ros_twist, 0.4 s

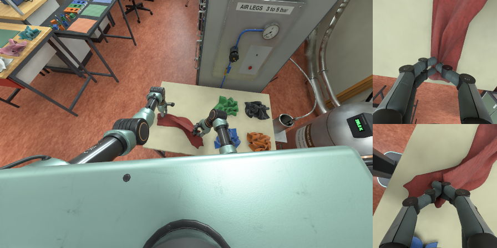R 395 -89 854, -4 43 -90, 96 25 7, 0, tips 0 5 142, 12 3 146, -12 17 144. L 563 123 852, 2 0 -100, -99 11 -2, 0, tips 0 10 145, 12 -4 147, -12 -4 147. Base. Head -4 66. Camera 110 -5 1655, 41 -3 -91, -7 -100 0

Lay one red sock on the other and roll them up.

right_twist: {linear: {x: 0.002, y: 0.000, z: -0.001}, angular: {x: 0.00, y: 0.00, z: 0.00}}
right_gripper: {position: 0.000}
right_thumb: {thumb_x: 0.000, thumb_y: 0.000, thumb_z: 0.000}
right_index: {index_x: 0.000, index_y: 0.000, index_z: 0.000}
right_middle: {middle_x: 0.000, middle_y: 0.000, middle_z: 0.000}
left_twist: {linear: {x: 0.003, y: 0.000, z: -0.002}, angular: {x: 0.00, y: 0.00, z: 0.00}}
left_gripper: {position: 0.000}
left_thumb: {thumb_x: 0.000, thumb_y: 0.000, thumb_z: 0.000}
left_index: {index_x: 0.000, index_y: 0.000, index_z: 0.000}
left_middle: {middle_x: 0.000, middle_y: 0.000, middle_z: 0.000}
cmd_vel: {linear: {x: 0.000, y: 0.000}, angular: {z: 0.000}}
head: {pan: 0.00, tilt: 0.00}
